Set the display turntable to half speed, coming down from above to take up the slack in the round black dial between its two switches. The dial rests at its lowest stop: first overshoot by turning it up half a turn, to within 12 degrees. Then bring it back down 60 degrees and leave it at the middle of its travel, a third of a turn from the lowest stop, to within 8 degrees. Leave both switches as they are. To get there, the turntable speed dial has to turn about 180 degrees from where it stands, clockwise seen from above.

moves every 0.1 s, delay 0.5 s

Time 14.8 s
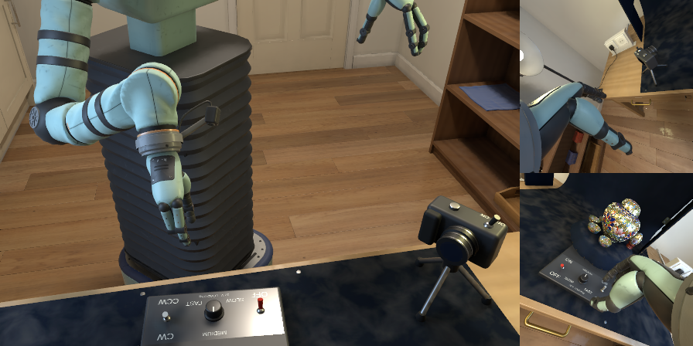C535 R469612374521598499498500400022t513515604i513563606m505536562e403600436 L551568441500600500418500558081t513510603i518411604m503411605e545506527

done
